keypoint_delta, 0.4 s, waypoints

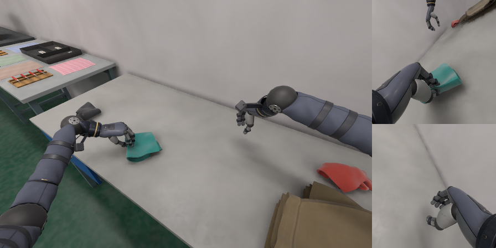R 227 436 468, 0 100 0, -14 0 99, 32, tips 15 24 124, 21 70 125, 4 70 125, -13 71 122, -28 73 109. L -245 538 468, 34 93 11, -89 36 -29, 4, tips 13 -32 125, 22 -50 126, 3 -51 127, -13 -48 122, -28 -48 110. Base. Head 0 42. Camera 1389, 0 67 74, 100 0 0

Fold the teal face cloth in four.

R500500500501500496500500504t500500500i500499500m500500500r500500500l500499500 L472518492508497500500500498t504479493i497513495m501508496r500500500l500500500 B500500500
